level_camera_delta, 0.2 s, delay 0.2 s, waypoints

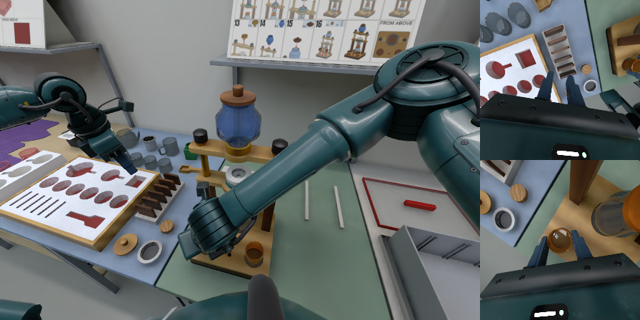R -82 428 218, -21 91 35, 86 1 51, 44. L -295 314 360, 15 98 14, 67 0 -74, 25. Base. Head 6 39. Camera 1276, 0 63 78, 100 0 0

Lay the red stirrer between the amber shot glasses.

R500498500500500500510 L500500500 B500500500 E498500
